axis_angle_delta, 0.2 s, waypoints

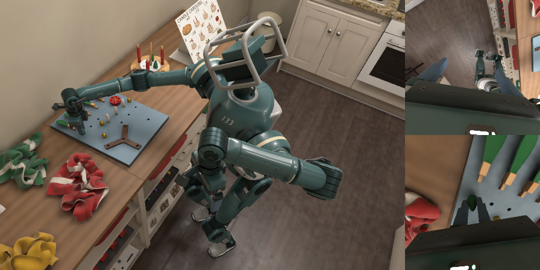R 599 -380 55, 0 0 -100, -35 -94 0, 20. L 333 303 448, 0 0 -100, 0 -100 0, 110. Base. Camera 581 668 1232, -32 -54 -78, -90 43 8

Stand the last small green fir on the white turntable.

right position: -0.6 -0.6 1.9; rotation: -0.01 -0.02 -1.00 2.0; gripper: 0.0
left position: 0.0 0.0 0.0
base: 0.0 0.0 0.0
